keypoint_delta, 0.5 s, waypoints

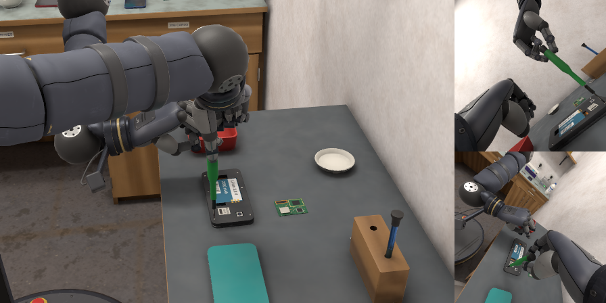R -22 466 707, 5 100 4, -2 -4 100, 2, tips 17 35 124, 17 59 125, 6 45 63, -10 43 56, -22 42 50. L -24 527 822, 85 49 19, -51 86 6, 0, tips 21 -44 80, 18 -48 125, 6 -43 74, -10 -40 67, -22 -39 60. Base. Camera 1489, 0 56 83, 100 1 0

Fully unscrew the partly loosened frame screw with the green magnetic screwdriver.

R503503501501500507490500496t503522491i502478490m500500500r500499500l500500500 L501500500t500500499i500500500m500500500r500500500l500500500 B500500500
